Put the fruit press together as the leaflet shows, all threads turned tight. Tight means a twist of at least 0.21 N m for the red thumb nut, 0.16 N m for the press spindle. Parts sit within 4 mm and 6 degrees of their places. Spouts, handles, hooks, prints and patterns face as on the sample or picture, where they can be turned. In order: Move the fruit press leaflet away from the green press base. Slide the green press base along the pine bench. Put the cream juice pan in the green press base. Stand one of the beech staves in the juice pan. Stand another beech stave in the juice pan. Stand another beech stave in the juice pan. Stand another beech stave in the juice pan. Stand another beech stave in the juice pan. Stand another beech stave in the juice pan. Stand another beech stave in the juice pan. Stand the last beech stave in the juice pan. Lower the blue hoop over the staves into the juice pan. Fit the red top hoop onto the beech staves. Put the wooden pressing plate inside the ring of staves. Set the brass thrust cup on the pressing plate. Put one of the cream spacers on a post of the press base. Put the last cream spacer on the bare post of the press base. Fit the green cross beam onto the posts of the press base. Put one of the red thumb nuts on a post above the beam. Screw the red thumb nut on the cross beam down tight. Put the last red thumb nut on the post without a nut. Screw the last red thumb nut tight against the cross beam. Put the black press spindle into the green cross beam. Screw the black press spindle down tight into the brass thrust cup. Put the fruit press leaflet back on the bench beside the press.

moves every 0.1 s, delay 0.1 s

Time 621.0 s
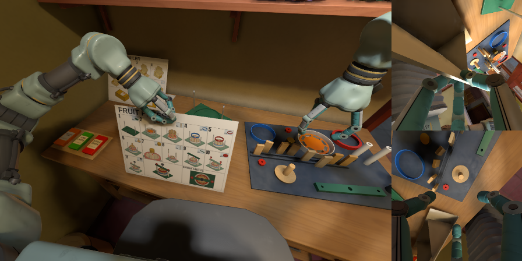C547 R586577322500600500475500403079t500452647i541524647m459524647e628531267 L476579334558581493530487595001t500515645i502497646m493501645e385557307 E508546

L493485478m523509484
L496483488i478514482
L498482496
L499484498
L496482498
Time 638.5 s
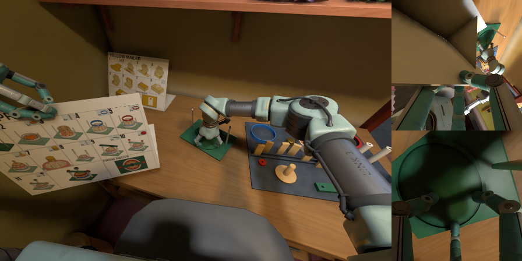C547 R512640361501598518492518402065t500457647i536516646m464517646e567560313 L408557315558581507505488599000t500514645i502497646m493502645e355550257 E508546

R502506480500497500500i503507502m499508502
R501506477499497500500i505509502m498510502
R501505473498497500500i506512502m496514502
R501505470498497500500i508516503m495518502
R501504466497496500500i510521503m494523502
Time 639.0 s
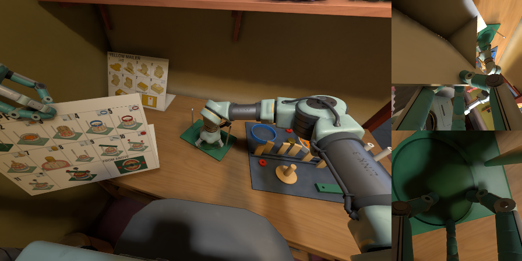C547 R512640356501598520496520402057t500457647i532505644m466504645e571559311 L408557314558581507505488599000t500514645i502497646m493502645e355549255 E508546

R500503462497496500500i512526504m492528503
R500502458496495500500i515531504m489532503
R499502454496496500500i517535503m486536503
R499502450496496500500i520538502m484540502
R500502448495496500500i522542502m481543502
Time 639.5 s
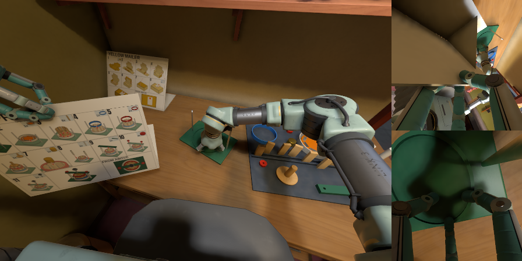C547 R513640348500598522502522402052t500457647i530501644m471500643e575558308 L408557313558581507505488599000t500514645i502497646m493502645e355549253 E508546

R500502448495495500500i524544501m478546501
R501502448494495500500i527546499m475548499e506501498
R501503447494494500500i529547498m472550498e504499499
R502504446494495499500i531547496m470550496e503500499
R502504442494494499500i533547495m467551495e503503499
